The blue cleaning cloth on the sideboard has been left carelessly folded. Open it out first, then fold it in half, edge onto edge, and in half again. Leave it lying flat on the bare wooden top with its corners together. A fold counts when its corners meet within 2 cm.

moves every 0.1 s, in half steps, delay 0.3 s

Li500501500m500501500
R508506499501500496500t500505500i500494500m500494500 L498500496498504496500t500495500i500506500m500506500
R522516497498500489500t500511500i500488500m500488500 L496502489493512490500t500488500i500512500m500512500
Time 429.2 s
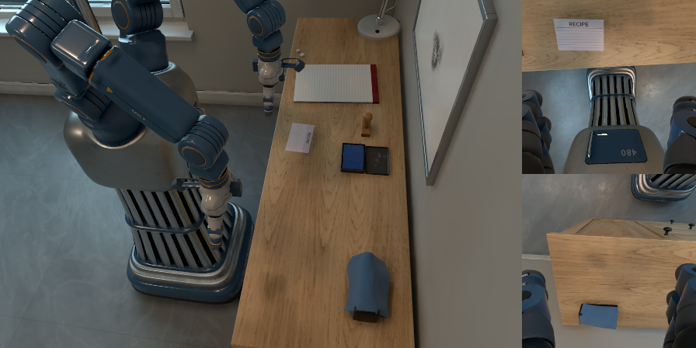C551 R466685375500600500516500599115t500428616i515570617m485570617e408589404 L494689475500600500483500401114t500572616i515429617m485429617e447590518

R538526493499498482500t500511500i500489500m500489500 L494504481488518483500t500488500i500511500m500511500
R549534492500498477500t500510499i500490499m500490499 L494504478484522481500t500490499i500511499m500511499
R554538491498498473500t500510499i500490499m500490499 L492504477486522479500t500490499i500511499m500511499
R557540491499498472500t500511500i500489500m500489500 L492506474486522479500t500489500i500511500m500511500
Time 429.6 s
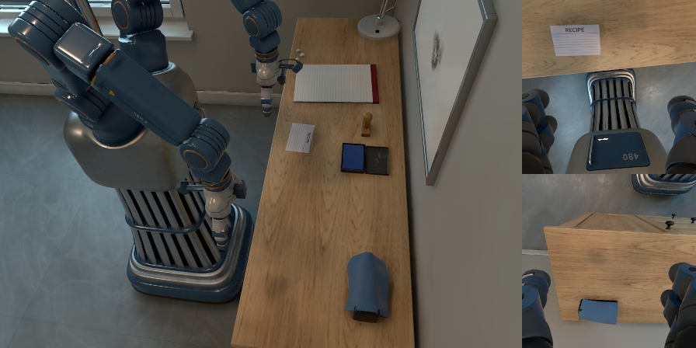C551 R470687375506600500516499599104t500435617i515562618m485562618e408589403 L493689473505600496478497403104t500565617i515438618m485438618e446589519

R557540491499498472500t500511500i500488500m500488500 L492506474484524478500t500488500i500512500m500512500
R557540491499500472500t500512500i500488500m500488500 L492506477484524478500t500488500i500512500m500512500
R559540492497500470500t500511500i500488500m500488500 L492504477486524479500t500488500i500512500m500512500
R559540492497498470500t500511500i500489500m500489500 L492504477486522479500t500488500i500512500m500512500
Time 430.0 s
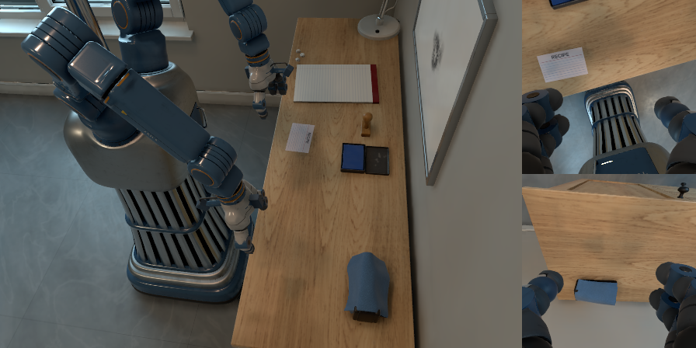C551 R483697372527596499514497599078t500449616i515549618m485549618e414596398 L492691467521596481458491410076t500551616i515452617m485452617e442586520

R557540491499498472500t500503500i500497500m500497500 L494504475484522478500t500488500i500512500m500512500
R557540491499498472500t500511497i500491498m500491498 L494506475483524480500t500488500i500512500m500512500
R557540491499498472500t500504500i500497500m500497500 L492506477484524481500t500490500i500510500m500510500
R559540492499498472500t500507499i500494499m500494499 L492506477486524479500t500493498i500505499m500505499
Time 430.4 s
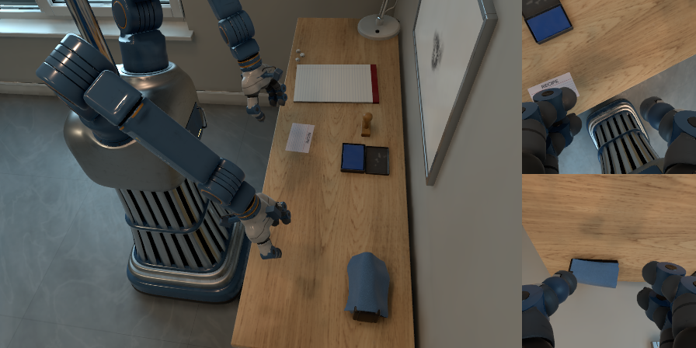C551 R495705371545589499512495599056t500460616i515538618m485538618e417602393 L490692463530590468443490418053t500539616i515463618m485463618e440585519

R559540492497498470500t500499500i500501500m500501500 L492506477484522478500t500497500i500502500m500502500
R557542491497498470500t500499500i500501500m500501500 L494506475484522478500t500497499i500502499m500502499
R557540491499498472500 L494506475486524479500t500491496i500508497m500508497e501512463
R559540492499498472500 L492504477486524479500t500498500i500502500m500502500
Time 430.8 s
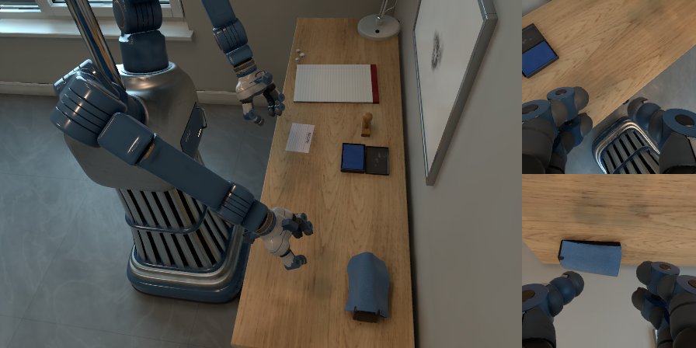C551 R508714369562578499510494599045t500466615i515533617m485533617e418616383 L489693457536580452428491432033t500528616i515473617m485473617e438585514

R550534493498500476500 L494504478484520481500t500498499i500502499m500502499
R538526493499500482500 L496504482488518483500t500493497i500506498m500506498
R522514497500500487500 L496502489491512488500t500501501i500500501m500500501
Lt500497499i500503499m500503499
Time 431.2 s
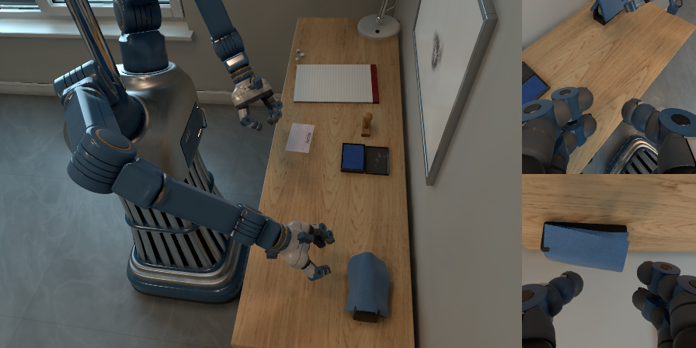C551 R521724366578563499508493599048t500464615i515535617m485535617e418642373 L487695451538566435415497447025t500524614i515476616m485476616e439589505

R500500500 Lt500505503i500497502m500497502
L500500500i500498501m500498501
Lt500503502
R512510497
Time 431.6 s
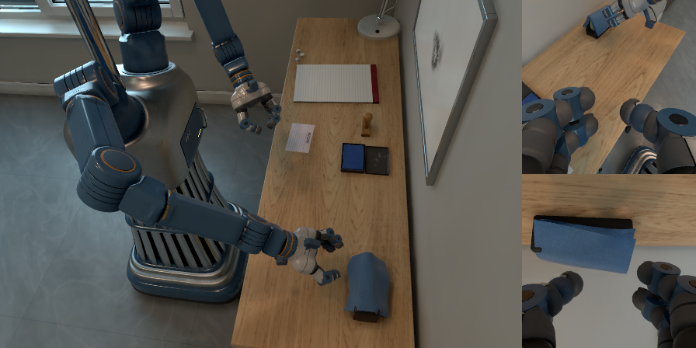C551 R524726366581558499507493599048t500464615i515535617m485535617e418648372 L487695450538562431412500452020t500521614i515479616m485479616e440590503

R530524493
R542532491
R542530491
R533524493498500499500
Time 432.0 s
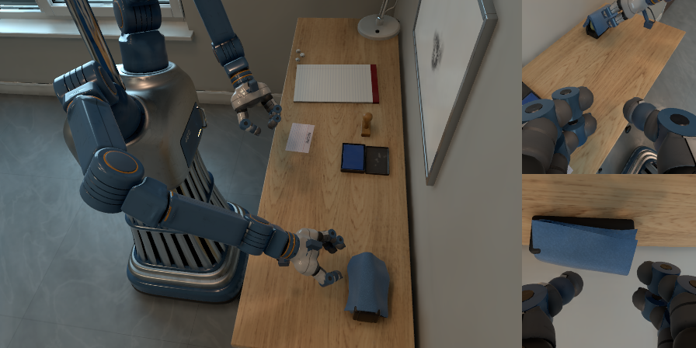C551 R526727365581558499507492599048t500464615i515535617m485535617e419650372 L487695450538562431412500452025t500525616i515477617m485477617e440591503

R525518494
R515510496
hold
hold
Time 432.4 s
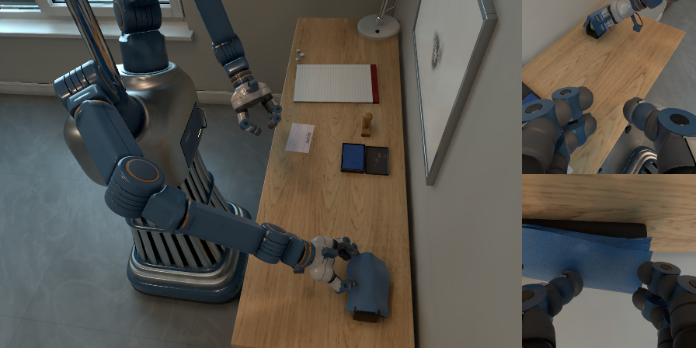C551 R535734363581558499507493600048t500464615i515535617m485535617e426662376 L487695450538562431412500452025t500525616i515477617m485477617e440591503

hold
hold
R498500499
R500500497t500505500i500495500m500495500
R499500494t500511500i500489500m500489500
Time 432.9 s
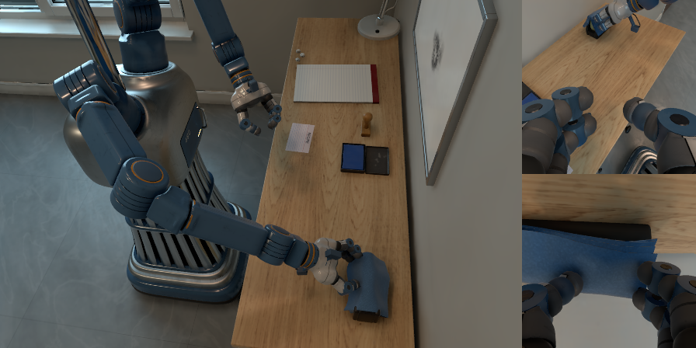C551 R536735363581558498507493600048t500464615i515535617m485535617e427662377 L487695450538562431412500452025t500525616i515477617m485477617e440591503

R498500493t500511500i500489500m500489500
R498500493i500491500m500491500
R498498496t500507497i500494498m500494498
R498498496t500514493i500488495m500488495
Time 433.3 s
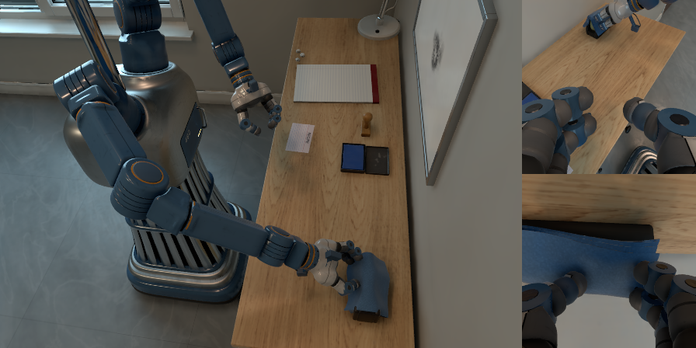C551 R536735362581558498507493600037t500470616i515529617m485529617e427663377 L487695450538562431412500452025t500525616i515477617m485477617e440591503

R498498493t500518489i500485492m500485492
R498498493t500514492i500488494m500488494
R498498493t500507497i500493497m500493497
R499500494t500500502i500498501m500498501
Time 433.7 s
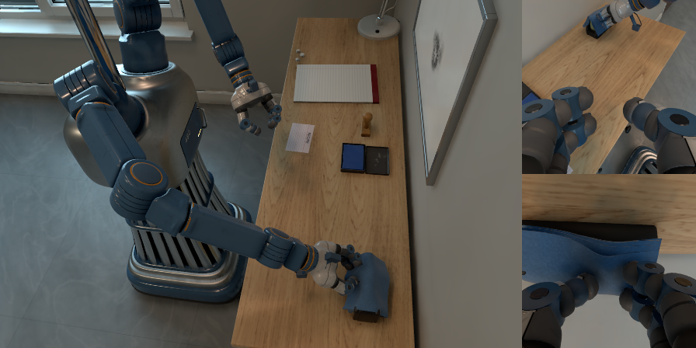C551 R536735361581558498507493600015t500482612i515519615m485519615e426664376 L487695450538562431412500452025t500525616i515477617m485477617e440591503

Rt500497504i500501502m500501502
R498500499t500496504i500502503m500502503
Rt500495504i500503503m500503503
Rt500495504i500504503m500504503
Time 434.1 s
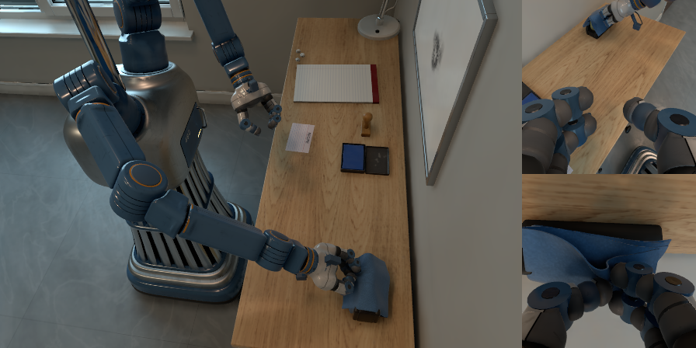C551 R535735360581558498507493600000t500490609i515511612m485511612e426664376 L487695450538562431412500452025t500525616i515477617m485477617e440591503

Rt500490505i500508504m500508504
hold
hold
Rm500503501
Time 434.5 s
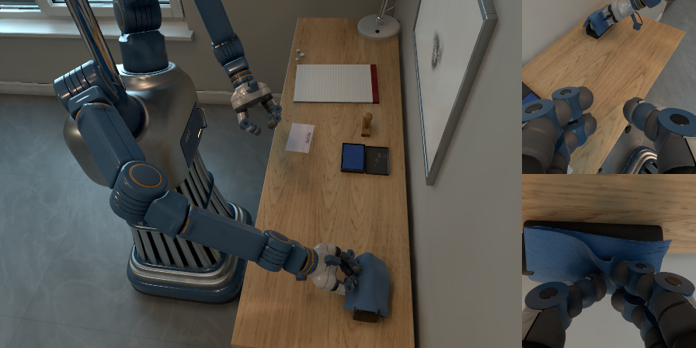C551 R535735360581558498507493600008t500484613i515515615m485515615e426664376 L487695450538562431412500452025t500525616i515477617m485477617e440591503

hold
hold
R498498506499502502500t500495500i500506500m500505500
R494496511497504500500t500490500i500511500m500511500
R494494511496506499500t500487500i500514500m500514500
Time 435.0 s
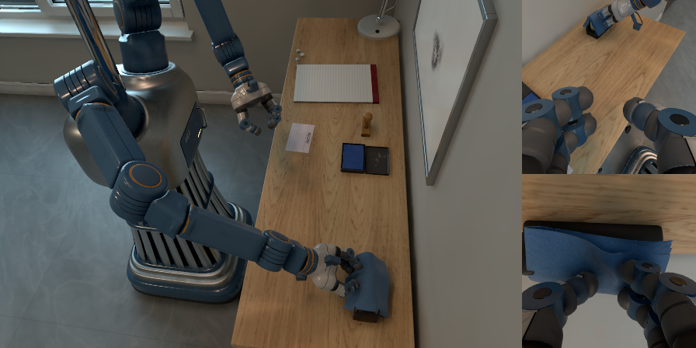C551 R535735360581558498507493600019t500478616i515520617m485520617e426664376 L487695450538562431412500452025t500525616i515477617m485477617e440591503

R497496510494506501500
R500498510496506502500
R500500507497504500500
R499498504
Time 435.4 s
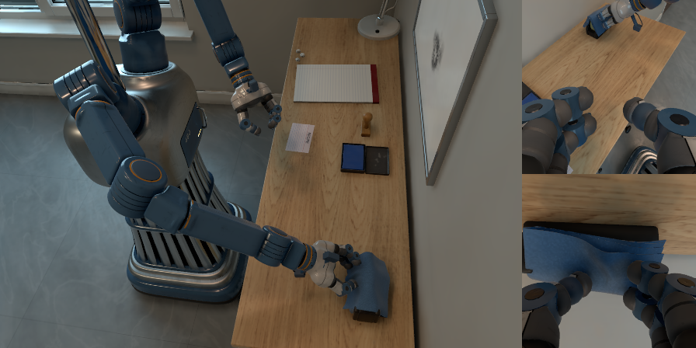C551 R534734362581558494510495599038t500469616i515529617m485529617e428659377 L487695450538562431412500452025t500525616i515477617m485477617e440591503

R499498502500502500500t500499500
R500500500
R503500500
R503502500
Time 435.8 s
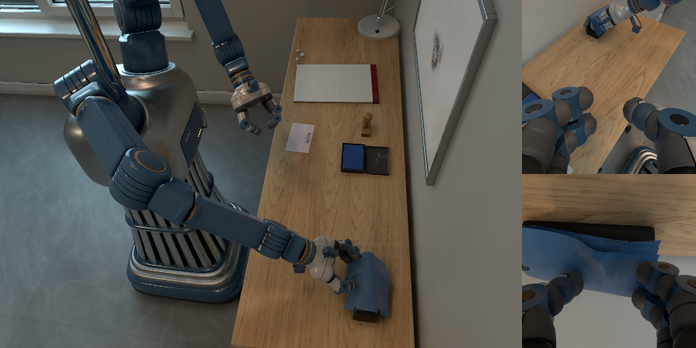C551 R534734363581558491513497599047t500465616i515534617m485534617e429656378 L487695450538562431412500452025t500525616i515477617m485477617e440591503

R504502501
R506504499
R506504499
R504502498
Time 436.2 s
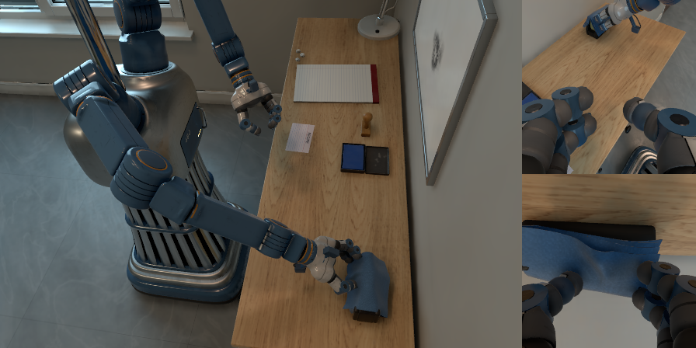C551 R535734363581559491513497599048t500464616i515534617m485535617e430656378 L487695450538562431412500452025t500525616i515477617m485477617e440591503

R503502500
hold
hold
hold
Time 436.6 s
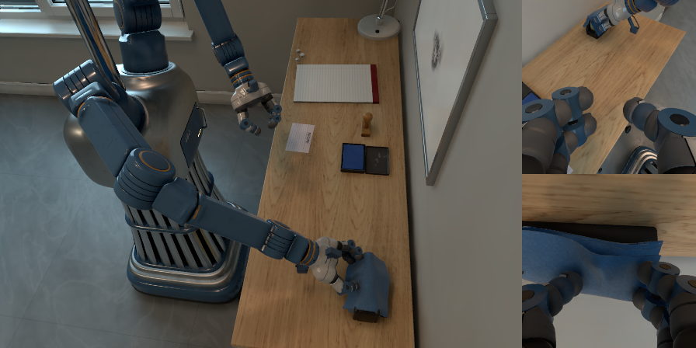C551 R536735363581558491513497599048t500464616i515534617m485535617e431658379 L487695450538562431412500452025t500525616i515477617m485477617e440591503

R500498497t500502500i500498500m500498500
R499498494t500505500i500495500m500495500
R498500493
R498500493t500505500i500495500m500495500
R499500492t500505500i500494500m500495500
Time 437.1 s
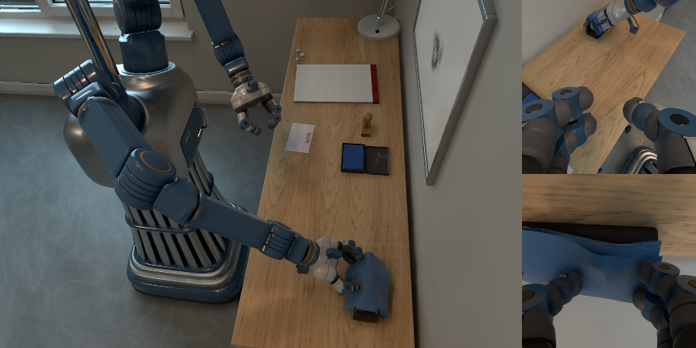C551 R536735363581558491513497599048t500464616i515534617m485534617e431658379 L487695450538562431412500452025t500525616i515477617m485477617e440591503

R500500490t500505500m500495500
R500500490t500505500i500498499m500495500
R500502490t500505500m500495500
R502502491t500505500m500494500
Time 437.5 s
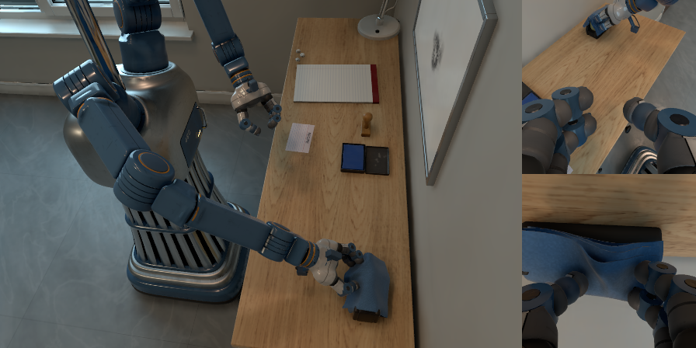C551 R536735361581559491513497599038t500471616i515533619m485528618e430659378 L487695450538561431412500452025t500525616i515477617m485477617e440591503

R500502490t500505500i500497499m500494500
R501502488t500505500i500497499m500494500
R501500488t500505500i500497499m500493499
R498500489t500505500i500497499m500493499
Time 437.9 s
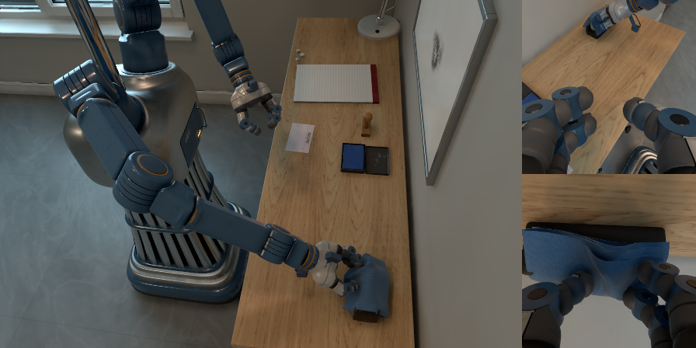C551 R536735360581559492513496599031t500476616i515535618m485524618e429660378 L487695450538561431412500452025t500525616i515477617m485477617e440591503

R497500490t500505500m499492499
R499500492t500505500i501498499m499492500
R501498496t500505500m499492502
Rt500505500m500492501
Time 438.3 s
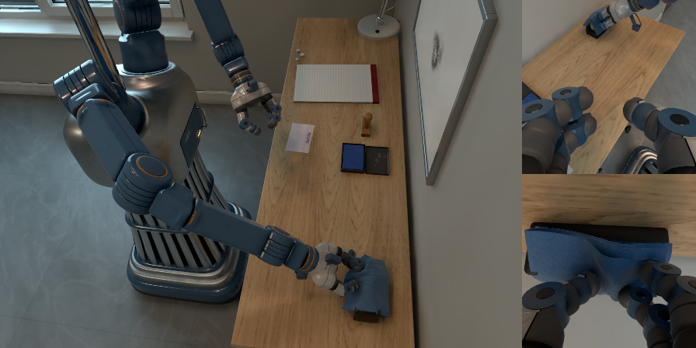C551 R535735359581559492513497599023t500481616i514536618m486519618e428661378 L487695450538562431412500452025t500525616i515477617m485477617e440591503

Rt500506500m500492499
R500500500t500506500m499493498
Rt500506500
Rt500506499
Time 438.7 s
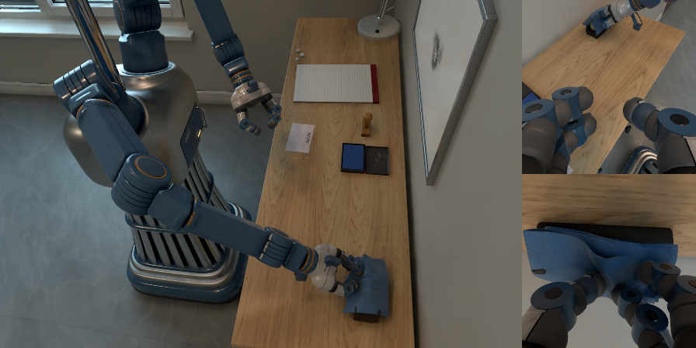C551 R535735358581558491513497599014t500487616i515535617m486512621e428661378 L487695450538562431412500452025t500525616i515477617m485477617e440591503

Rt500505499
Rm500498499
hold
R497494500t500503498i500499500m501500500
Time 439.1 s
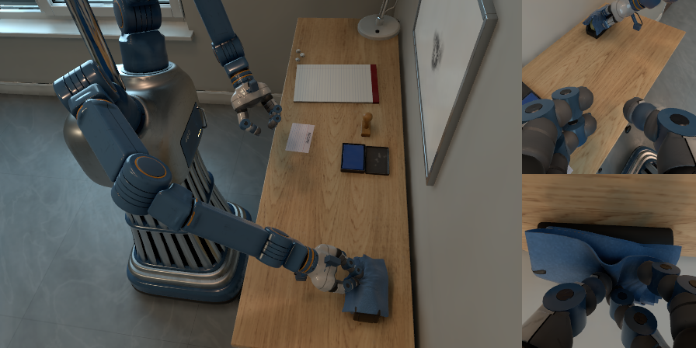C551 R535735358581558491513497599006t500492617i515535617m485508619e428660377 L487695450538562431412500452025t500525616i515477617m485477617e440591503

R489482502t500507495i500496499m500496498
R482470504t500511492i500493498m500493496
R481466506t500512492i500492498m501491495
R485462506502502504500
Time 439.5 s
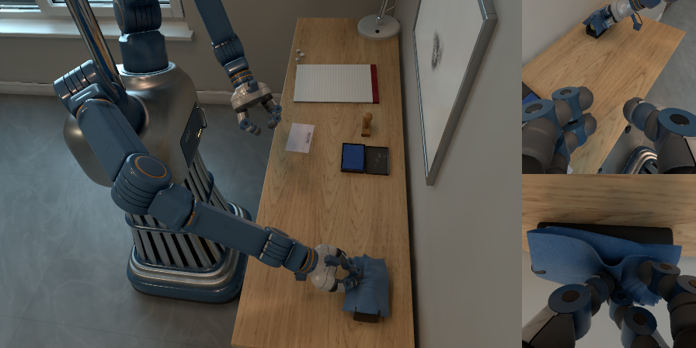C551 R535734358581559491513497599005t500494617i515534617m484508620e428658377 L487695450538562431412500452025t500525616i515477617m485477617e440591503

R491454506509508512500i500495499m502493496
R495442506512514517500
R497434508516518519500i500497500
R497434508517516518500t500502497i500498500
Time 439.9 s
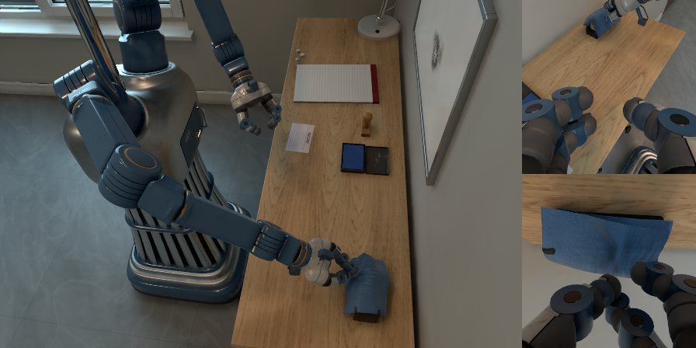C551 R531728359580559490514497599000t500500613i515528615m483504617e426650376 L487695450538562431412500452025t500525616i515477617m485477617e440591503

R498444506514514515500
R499462502509510512500t500502497i500499500
R502480501t500499499i500502501m503498499
Rt500495502i500506502m502503502
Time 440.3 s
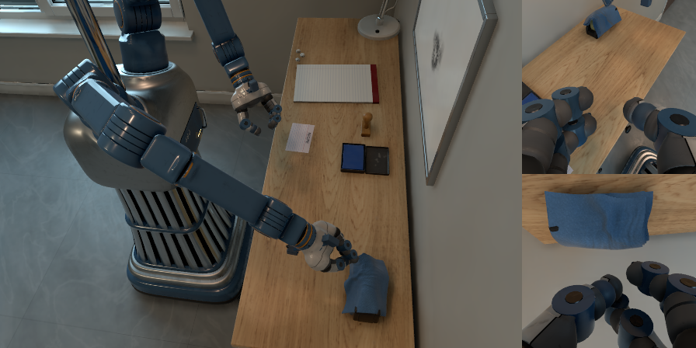C551 R530714360570570489526488596000t500500612i515524615m482503617e432631385 L487695450538562431412500452025t500525616i515477617m485477617e440590503

Rt500495502
hold
R499504502t500495502m501504502
R496510502498498499500t500486504i500503500m501514504
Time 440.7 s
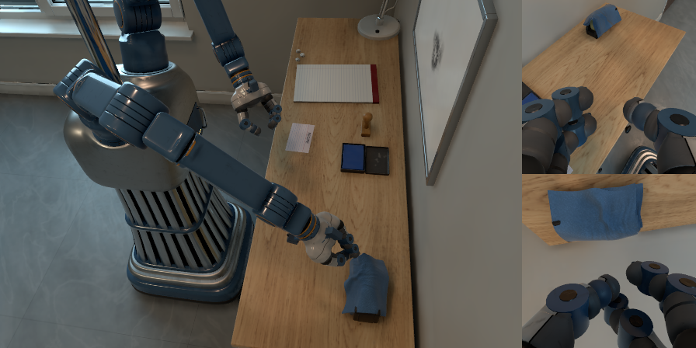C551 R530709361566574489531486594000t500497613i515527616m482502617e434625389 L487695450538562431412500452025t500525616i515477617m485477617e440591503

R495516504496496495500t500475503i500505500m501526502
R494520505493494492500t500474501m502525499
R494526505493492492500t500483499m502521499
R494526505493492492500t500488499m502516498
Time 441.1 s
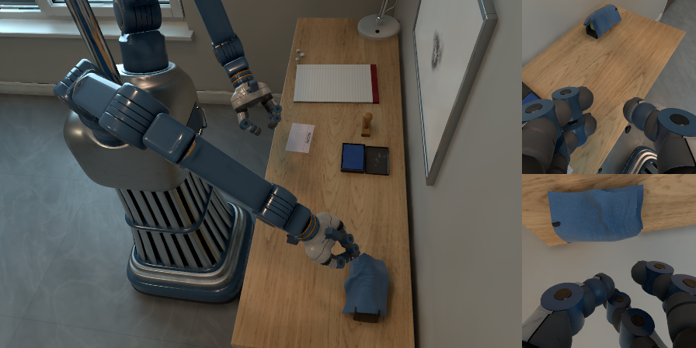C551 R530711361567573489530487594008t500488616i515530617m482508619e433627388 L487695450538562431412500452025t500525616i515477617m485477617e440591503

R494528505493492492500
R492528507493492490500
R492528507493492490500
R492528507492492491500
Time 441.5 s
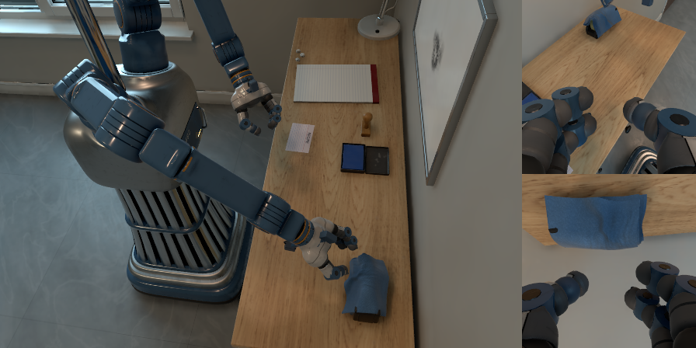C551 R529717362572569489524490596043t500467616i515534617m485530618e431632383 L487695450538562431412500452025t500525616i515477617m485477617e440591503

R494526505493492492500
R494526505493494492500e477540478
R495522504493494492500e480540480
R493516502496496495500e485528486
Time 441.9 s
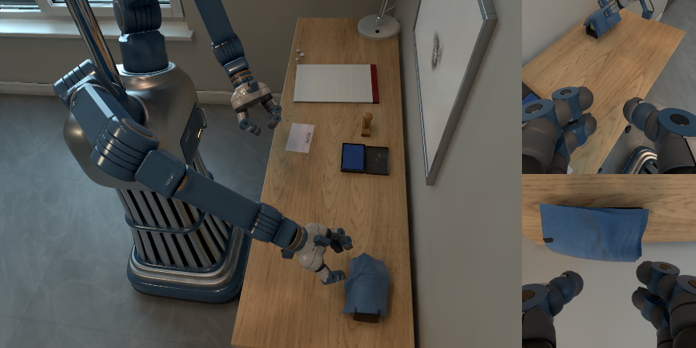C551 R528722363576564490519494598047t500464616i515534617m485534617e428637379 L487695450538562431412500452025t500525616i515477617m485477617e440591503

R496508502498496496500e489516492
hold
hold
hold
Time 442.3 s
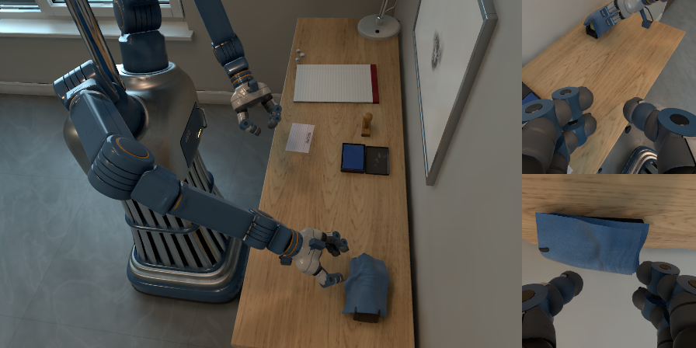C551 R526727364580559490514497599048t500464616i515534617m485535617e424645375 L487695450538562431412500452025t500525616i515477617m485477617e440591503

R514516491500500503500
R530530483
R534530485500500503500
R528522489500502503500
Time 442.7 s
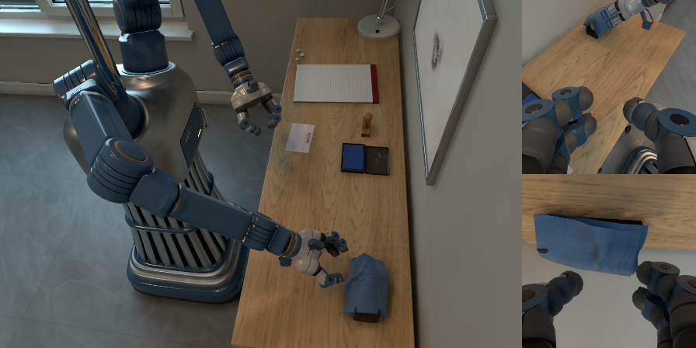C551 R526727364581559491513497599048t500464616i515534617m485535617e423646375 L487695450538562431412500452025t500525616i515477617m485477617e440590503

R523516492
R520514497500500500500
R510508497
hold
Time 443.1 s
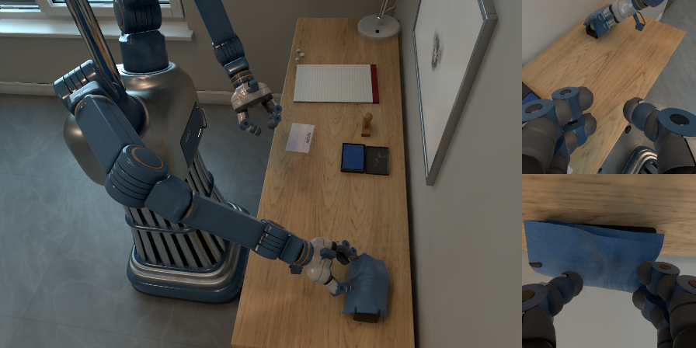C551 R534734361579561491513497599048t500464616i515534617m485535617e430656378 L487695450538562431412500452025t500525616i515477617m485477617e440590503

hold
R500498500
hold
hold
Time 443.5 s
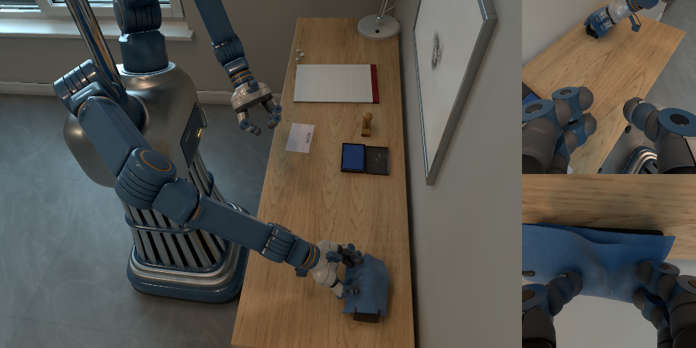C551 R535736360579561491513497599048t500464616i515534617m485535617e431658379 L487695450538562431412500452025t500525616i515477617m485477617e440590503

R500500497t500505500i500496500m500495500
R498498496t500511500i500490500m500489500
R498498493t500512500i500489500m500488500
R498500493m500491500
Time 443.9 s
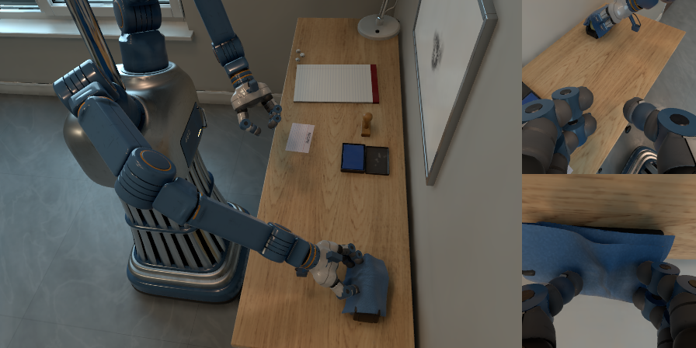C551 R536736360579561491513497599048t500464616i515534617m485535617e431658379 L487695450538562431412500452025t500525616i515477617m485477617e440590503

R498500493t500508497i500493498m500493498
R499500492t500515492i500487495m500487494
R498500493t500518490i500485493m500484492
R498500496t500498502i500499501m500500501
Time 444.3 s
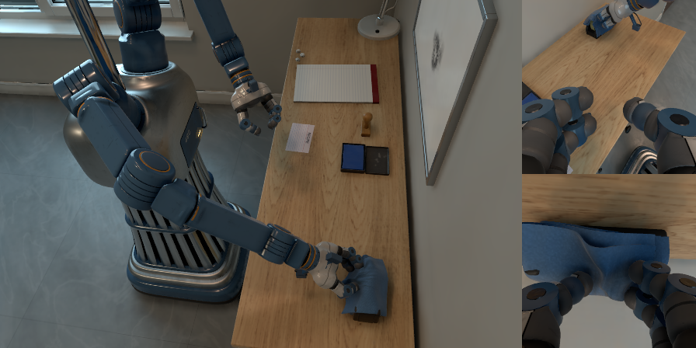C551 R535736359579561491513497599027t500475616i515525617m485525618e430659379 L487695450538562431412500452025t500525616i515477617m485477617e440590503

R499498494t500496503i500502502m500502502
R499500494t500500501i500499500m500499500
Ri500497499m500496499
Rt500494503i500504502m500504502
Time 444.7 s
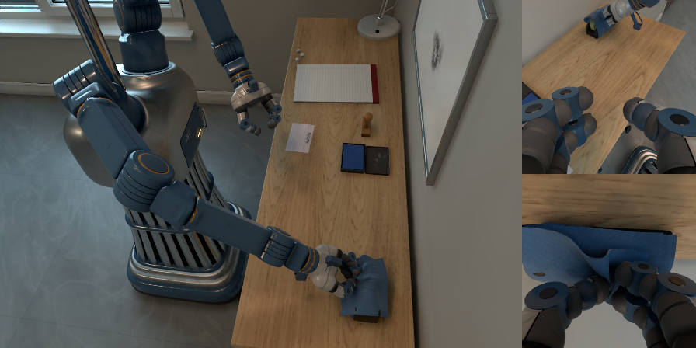C551 R535736358579561491513497599004t500488610i515514613m485514613e430659378 L487695450538562431412500452025t500525616i515477617m485477617e440590503

hold
hold
R500498500
hold
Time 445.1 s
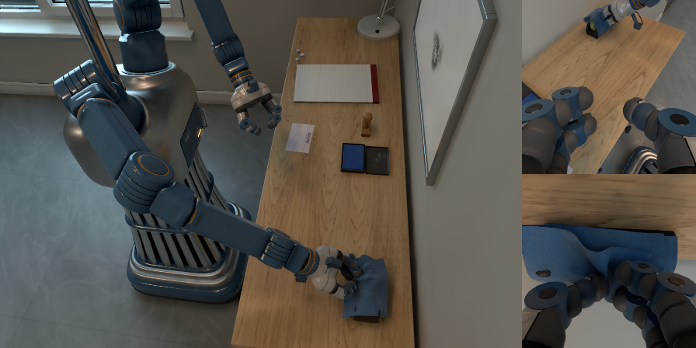C551 R535736357579561491513497599011t500483613i515517615m485516615e430660378 L487695450538562431412500452025t500525616i515477617m485477617e440590503

hold
Rt500501500
R500500497t500505500i500496500m500496500
hold
R498500496t500505500
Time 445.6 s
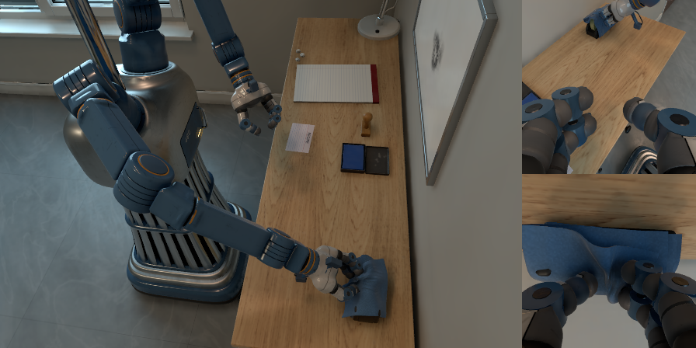C551 R535736357579561491513497599020t500478616i515520617m485520617e430660378 L487695450538562431412500452025t500525616i515477617m485477617e440590503

Rt500505500i500496500m500495500
R500498497t500505500i500496500
R498498499t500505500i500496501m500495502
Rt500505500i500494503m500494503
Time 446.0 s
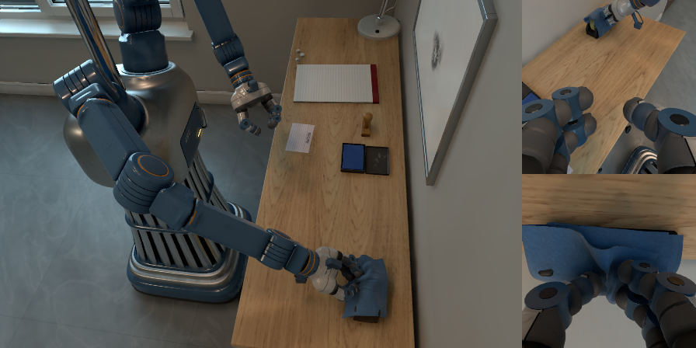C551 R535736356579561491513497599012t500483616i515517617m485517617e429660378 L487695450538562431412500452025t500525616i515477617m485477617e440590503

Rt500505500i500494502m500493501
Rt500505500i500493500m500493499
R502500501t500506500i500494499
Rt500506500
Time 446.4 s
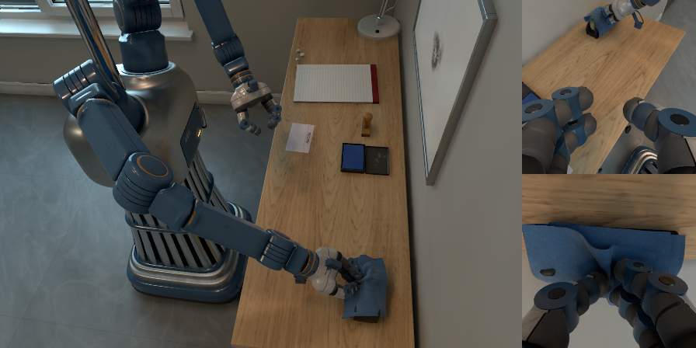C551 R534735356579561491513497599000t500489616i515512620m485512621e429660378 L487695450538562431412500452025t500525616i515477617m485477617e440590503

Ri500497499m499497499
Ri500497499
hold
hold
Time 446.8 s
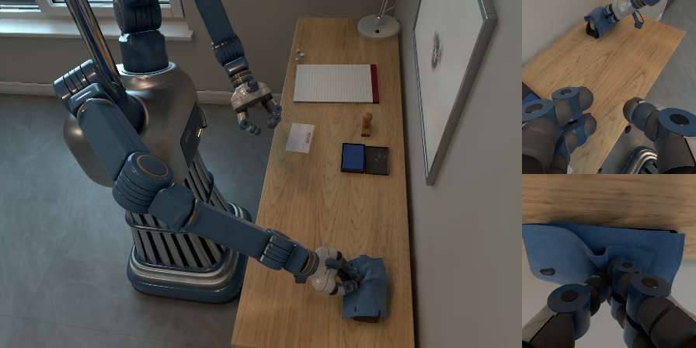C551 R535735356579561491513497599000t500493617i516508620m485508620e429660378 L487695450538562431412500452025t500525616i515477617m485477617e440590503

Rt500504498i499500500m500499500
Rt500508495i500496498m500496498
Rt500512492i500492496m500492496
R498498499t500512491i500491495m500492495
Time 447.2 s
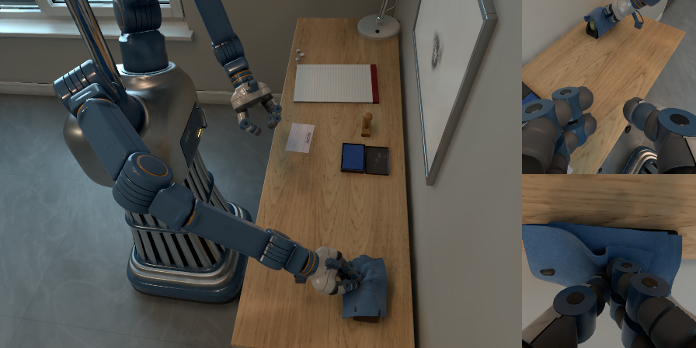C551 R535735356579561491513497599000t500494617i516508619m485508620e429660378 L487695450538562431412500452025t500525616i515477617m485477617e440590503

R493490500m501492496
R489484502t500509494
R486480502t500507495
R486480502i498493496m502492496
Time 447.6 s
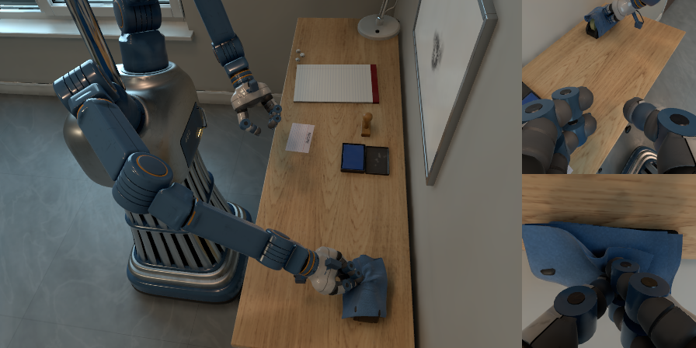C551 R534735356579561491513497599000t500499614i517505618m483505618e429659378 L487695450538562431412500452025t500525616i515477617m485477617e440590503

R488482503
R490484503
R494490501
Rt500493502i498503501m502503501
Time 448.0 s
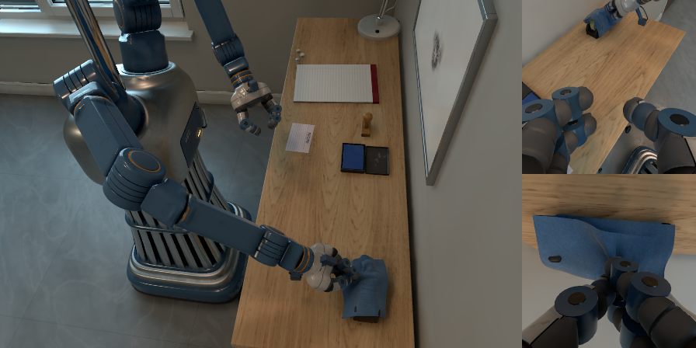C551 R531731356579561491513497599000t500500614i517505618m483505618e426654376 L487695450538562431412500452025t500525616i515477617m485477617e440590503

hold
Rt500501497i498496498m502496498
Rt500501498i498496499m502496499
Rt500498500i498499500m502500500
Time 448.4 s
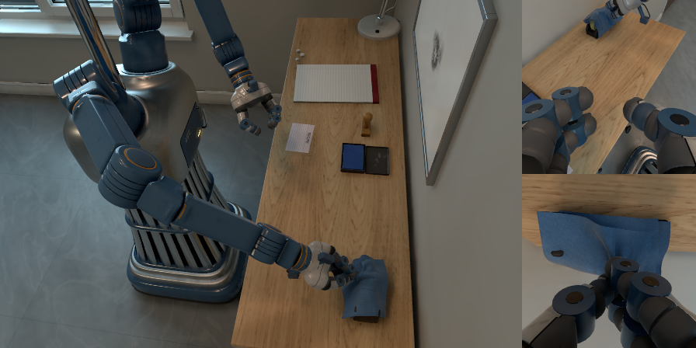C551 R531730357579561491513497599000t500497614i517506618m483506618e426652376 L487695450538562431412500452025t500525616i515477617m485477617e440590503

R499500502t500495502i498503502m502503502
R500500503t500483504i498515504m502516504
R500500503500498500500t500471503i498525502m502525502
R499500504t500470501i499530499m501530499
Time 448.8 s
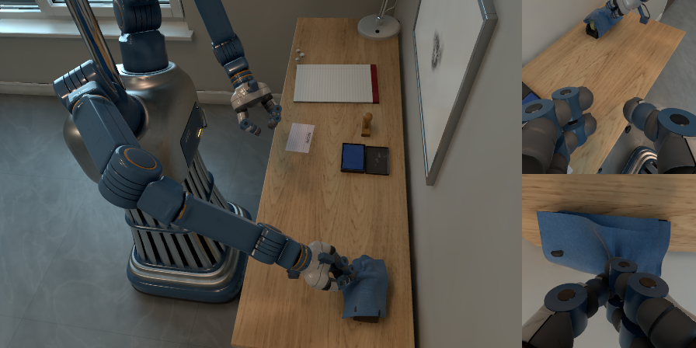C551 R531730357579561491513497599000t500495614i517505618m483504618e426652376 L487695450538562431412500452025t500525616i515477617m485477617e440590503

R498502503503498500500t500480499
R499502504t500487498m500515498
Ri500511498m500510498
R500500503
